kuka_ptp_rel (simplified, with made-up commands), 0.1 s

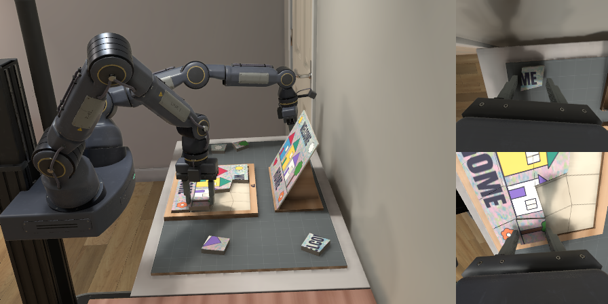R joints 5 36 19 115 -46 45 -33, 409 -143 47, 0 0 -100, 99 -14 0, 57. L joints 7 75 -5 18 -12 76 -16, 728 301 48, 15 -2 -99, -16 -99 0, 60. Torso joints 507. Base. Camera 535 -1330 697, -3 92 -39, 100 1 -6

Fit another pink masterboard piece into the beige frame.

R: PTP_REL {A1 -0.07, A2 0.17, A3 -0.12, A4 0.06, A5 -0.17, A6 -0.20, A7 0.18}
R: GRIP(54.2)
